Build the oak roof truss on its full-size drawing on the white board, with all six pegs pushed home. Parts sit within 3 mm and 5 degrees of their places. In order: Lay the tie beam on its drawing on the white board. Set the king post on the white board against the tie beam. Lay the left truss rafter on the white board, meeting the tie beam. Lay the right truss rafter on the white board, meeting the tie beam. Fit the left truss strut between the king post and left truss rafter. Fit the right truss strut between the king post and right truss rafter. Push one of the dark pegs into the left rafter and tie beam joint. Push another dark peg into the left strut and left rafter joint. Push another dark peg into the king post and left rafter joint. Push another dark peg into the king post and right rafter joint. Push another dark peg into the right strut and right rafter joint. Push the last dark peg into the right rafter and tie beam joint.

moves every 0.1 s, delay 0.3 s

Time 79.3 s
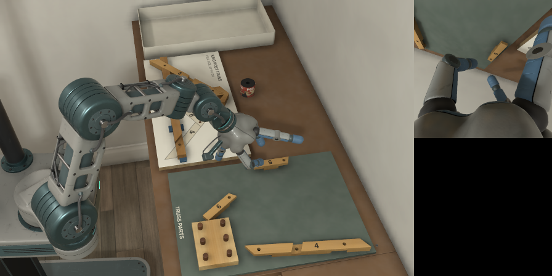C548 R527744462557581512511478597038t500471657i624500638m500528657r376500638e436660419

R524505454491497509500
R523506460493497514500e529515493
R521506463495498517500
R519508464496498518500
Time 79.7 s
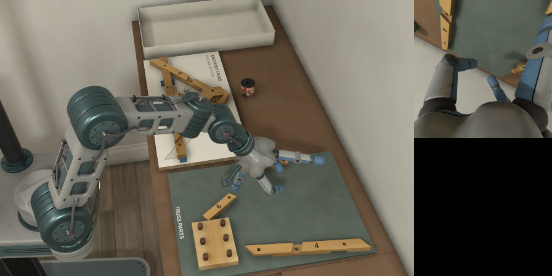C548 R538745440557582503506492599038t500471657i624500638m500528657r376500638e441662414

R520510467497497519500
R519513468499496519500
R518516469500496519500
R515520473500496517500
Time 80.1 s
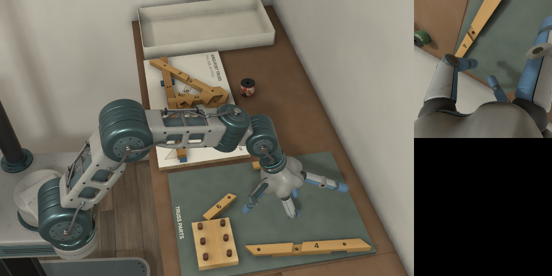C548 R547748423536593498503501600038t500471657i624500638m500528657r376500638e455669412

R512522481501497514500
R506519489501498509500
R502514494500499504500
R500509498500500501500
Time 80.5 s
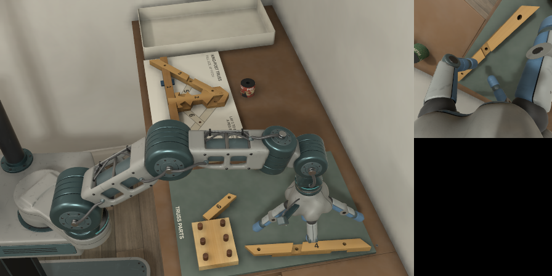C548 R553755411509600499496501600038t500471657i624500638m500528657r376500638e475683411

R500506499
R501503499
hold
hold
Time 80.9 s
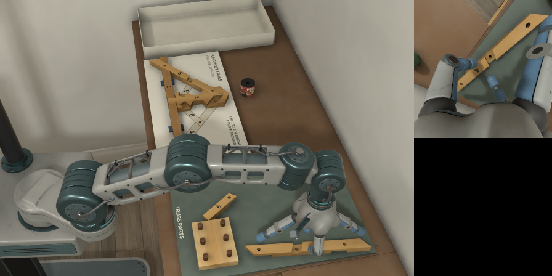C548 R554762408500600500493500600038t500471657i624500638m500528657r376500638e483692411

hold
hold
R499505500
R499510500
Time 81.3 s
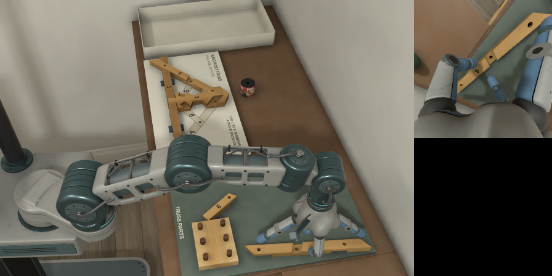C548 R555763408500600500494500600038t500471657i624500638m500528657r376500638e483692411

R500514500
R500514500
R500513500
R500509500
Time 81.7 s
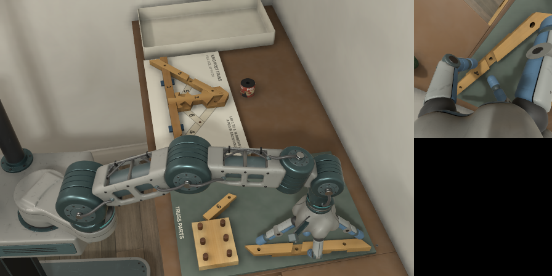C548 R554765408500600500494500600038t500471657i624500638m500528657r376500638e483693411

R500505500t500503499i498500501m500495499r501500501
R500503501t500502500i499500500m500498500r500500499
Rt500504499i498500501m500494498r501500501
Rt500501501i501500499m500501501r499500499
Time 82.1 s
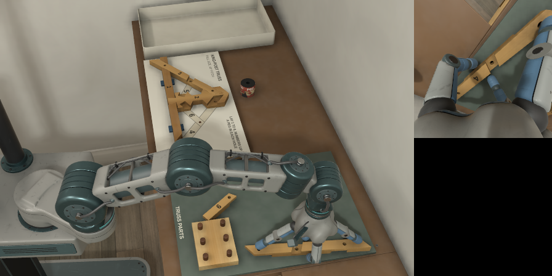C548 R554770408500600500494500600038t500471657i624500638m500528657r376500638e483694410

Rt500503499i501500500m500495498r501500501
Rt500502501i502500499m500499502r500500499
Rt500504500m500495501
Rt500503501m500498502r499500499
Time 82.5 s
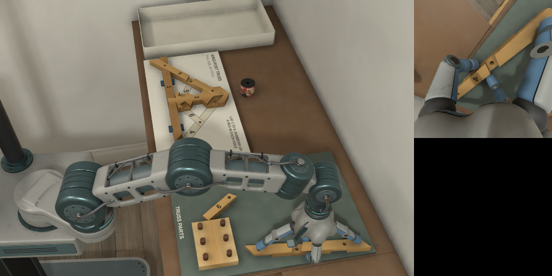C548 R554771408500600500494500600031t500474657i623500638m500524656r376500638e483694410

Rt500504500m500496500
Rt500501500m500499500
Rt500508496i498500502m500486493r502500502
Rt500515492i494500505m500475486r506500505
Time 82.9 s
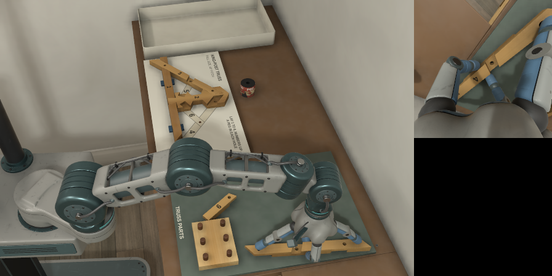C548 R554771408500600500494500600024t500478658i625500638m500521658r376500638e483694410

Rt500518490i493500506m500471482r507500506
R500498500i493500506r507500505
R500495500t500517491i493500505m500472483r507500505
R500490500t500518491i493500505m500471482r507500505
R500485500t500518490i493500505r507500505
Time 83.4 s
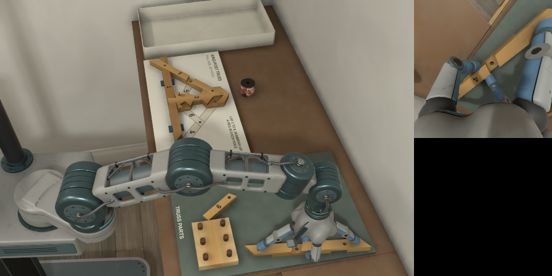C548 R554771408500600500494500600020t500480656i619500642m500519657r381500642e483694410

R500481500
R500480500i493500505r507500505
R500484500499500501500
R500488500
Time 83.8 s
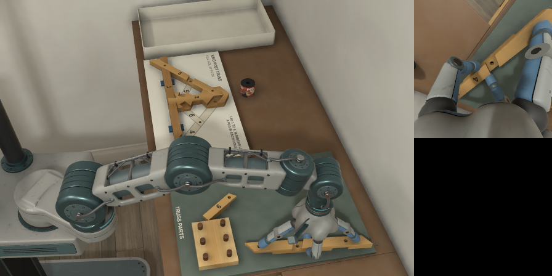C548 R554766408500600500494500600020t500480656i617500644m500519657r383500644e483693411

R500494501
R500497499
hold
hold
